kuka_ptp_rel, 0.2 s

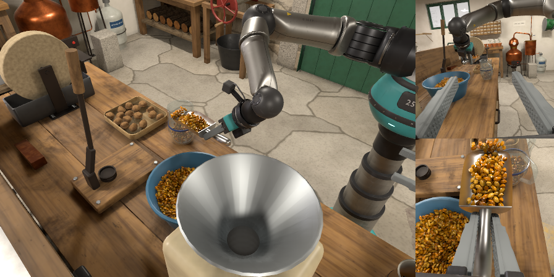R joints 110 55 -122 108 -115 100 148, 414 -385 176, 10 -67 -74, -98 6 -18, 17. L joints -13 17 14 133 -69 79 -57, 259 48 240, 13 -99 7, -99 -13 1, 80. Torso joints 285. Camera 872 42 723, -54 -52 -67, -68 73 -1

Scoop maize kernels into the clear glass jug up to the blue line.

R: PTP_REL {A1 0.96, A2 4.72, A3 0.42, A4 -2.57, A5 1.13, A6 1.19, A7 -0.75}
R: GRIP(0.0)
L: PTP_REL {A1 0.06, A2 0.02, A3 -0.01, A4 -0.02, A5 0.00, A6 -0.01, A7 0.05}
